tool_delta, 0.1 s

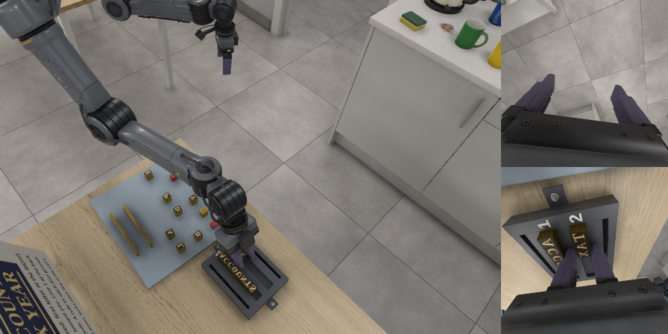R 49 889 368, 24 94 -25, 73 0 69, 29. L -34 858 1102, 0 100 0, -23 0 97, 94. Base. Camera 932, 6 80 59, 100 -7 0

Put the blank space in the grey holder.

R499500496500500500505 L500500500 B500500500
